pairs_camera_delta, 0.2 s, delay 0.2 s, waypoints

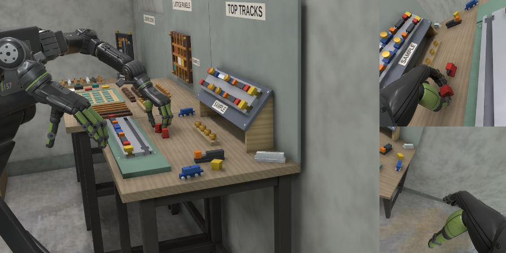R -243 32 1055, 6 96 28, 100 -4 -7, 96, tips 15 -12 123, 21 106 124, 4 106 125, -13 107 122, -28 104 102. L -112 -8 1789, 9 96 26, -83 -8 55, 32, tips 15 -23 124, 24 -70 125, 6 -70 125, -9 -41 66, -21 -39 59. Base. Camera 516, -6 -96 -28

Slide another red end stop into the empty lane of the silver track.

R: position x=+0 y=+0 z=+0 rotation rx=+0.0 ry=+0.3 rz=+0.1 | L: position x=+0 y=-1 z=+0 rotation rx=-0.3 ry=+0.1 rz=+0.3 grip=-15 thumb thumb_x=+0 thumb_y=-7 thumb_z=+0 index index_x=+0 index_y=+9 index_z=+0 middle middle_x=+0 middle_y=+10 middle_z=+0 ring ring_x=+0 ring_y=+0 ring_z=+0 little little_x=+1 little_y=+0 little_z=-1 | base forward=+0 left=+0 turn_left=+0.0
